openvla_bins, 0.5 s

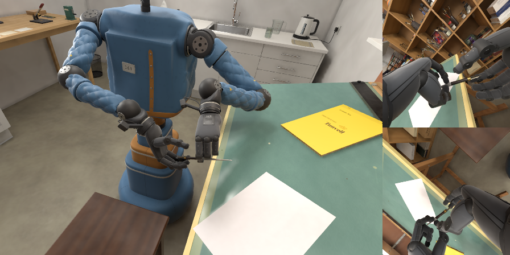R -23 84 626, 94 19 -28, -4 89 46, 49, tips 17 15 123, 27 79 125, 6 81 125, -15 77 121. L 39 96 603, 5 96 28, 12 -29 95, 0, tips 17 -35 107, 24 -53 109, 6 -44 66, -13 -41 58. Camera 1464, 8 -79 -61

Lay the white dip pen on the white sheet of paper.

63 113 151 128 128 128 134 128 128 128 127 127 128 128 127 128 128 130 128 140 139 118 136 126 123 1 128 128 128 128 128 128 128 128 127 128 128 128
